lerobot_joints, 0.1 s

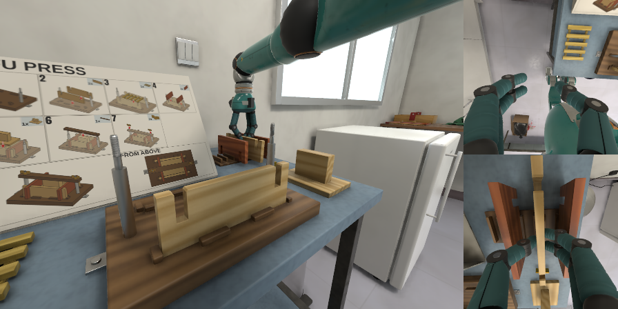R joints 103 50 -74 14 -87 90 -103, 657 -454 75, 0 0 -100, -1 -100 0, 5, tips 0 -12 144, 12 10 146, -12 10 146. L joints 111 85 -51 120 -61 109 -22, 375 242 274, 0 0 -100, 0 -100 0, 44, tips 0 31 146, 12 -30 147, -12 -30 147. Torso joints 419. Base. Head -36 15. Camera 177 -55 179, 78 -57 -26, -59 -81 0
{"right_j1.pos": 103.3, "right_j2.pos": 49.6, "right_j3.pos": -74.3, "right_j4.pos": 13.6, "right_j5.pos": -87.2, "right_j6.pos": 90.2, "right_j7.pos": -103.0, "right_grip.pos": 4, "right_thumb_x.pos": 0.0, "right_thumb_y.pos": -11.7, "right_thumb_z.pos": 143.8, "right_index_x.pos": 11.5, "right_index_y.pos": 10.4, "right_index_z.pos": 146.1, "right_middle_x.pos": -11.5, "right_middle_y.pos": 10.1, "right_middle_z.pos": 146.3, "left_j1.pos": 111.3, "left_j2.pos": 84.8, "left_j3.pos": -50.9, "left_j4.pos": 119.8, "left_j5.pos": -60.7, "left_j6.pos": 108.5, "left_j7.pos": -21.6, "left_grip.pos": 35, "left_thumb_x.pos": 0.0, "left_thumb_y.pos": 31.4, "left_thumb_z.pos": 145.6, "left_index_x.pos": 11.5, "left_index_y.pos": -29.7, "left_index_z.pos": 146.7, "left_middle_x.pos": -11.5, "left_middle_y.pos": -29.7, "left_middle_z.pos": 146.7, "t1.pos": 419.0, "forward.pos": 0.0, "left.pos": 0.0, "turn_left.pos": 0.0, "pan.pos": -36.1, "tilt.pos": 14.9}

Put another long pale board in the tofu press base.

{"right_j1.pos": 104.9, "right_j2.pos": 48.6, "right_j3.pos": -73.5, "right_j4.pos": 10.9, "right_j5.pos": -88.6, "right_j6.pos": 91.7, "right_j7.pos": -104.4, "right_grip.pos": 0, "right_thumb_x.pos": 0.0, "right_thumb_y.pos": 25.3, "right_thumb_z.pos": 116.8, "right_index_x.pos": 11.5, "right_index_y.pos": -21.0, "right_index_z.pos": 126.8, "right_middle_x.pos": -11.5, "right_middle_y.pos": -21.5, "right_middle_z.pos": 127.0, "left_j1.pos": 111.0, "left_j2.pos": 85.0, "left_j3.pos": -51.0, "left_j4.pos": 119.9, "left_j5.pos": -60.8, "left_j6.pos": 108.3, "left_j7.pos": -21.7, "left_grip.pos": 35, "left_thumb_x.pos": 0.0, "left_thumb_y.pos": 31.8, "left_thumb_z.pos": 145.9, "left_index_x.pos": 11.5, "left_index_y.pos": -30.1, "left_index_z.pos": 146.8, "left_middle_x.pos": -11.5, "left_middle_y.pos": -30.1, "left_middle_z.pos": 146.8, "t1.pos": 419.8, "forward.pos": 0.0, "left.pos": 0.1, "turn_left.pos": 0.0, "pan.pos": -36.0, "tilt.pos": 14.9}
